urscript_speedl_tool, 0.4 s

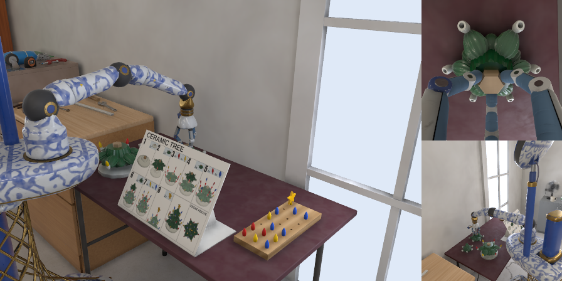R -101 697 1691, 0 100 1, 100 0 -8, 31, tips 0 -24 146, 20 11 146, -20 12 146. Base. Camera 1514, 0 37 93, 100 -1 0

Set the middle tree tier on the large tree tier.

speedl(in_tool([-0.001, -0.002, -0.052, 0.00, 0.00, 0.00]), a=5)
rq_move(230)
set_thumb([0.000, 0.033, -0.023])
set_index([-0.040, -0.024, -0.041])
set_middle([0.040, -0.021, -0.041])
set_base([0.000, 0.000, 0.000])
